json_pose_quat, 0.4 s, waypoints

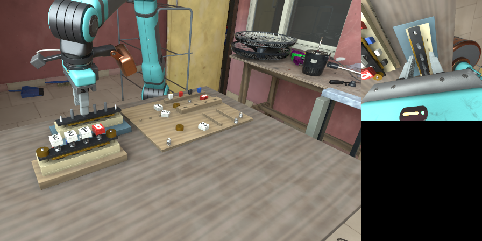R 412 -641 96, -19 6 -98, -95 24 20, 37. Camera 1017 -971 402, -55 69 -47, 77 64 5
{"arm": {"position": [0.412, -0.641, 0.096], "rotation": [0.060, 0.611, -0.785, -0.082], "gripper": 0.037}}

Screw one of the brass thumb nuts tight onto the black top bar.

{"arm": {"position": [0.475, -0.569, 0.126], "rotation": [0.042, 0.613, -0.787, -0.057]}}
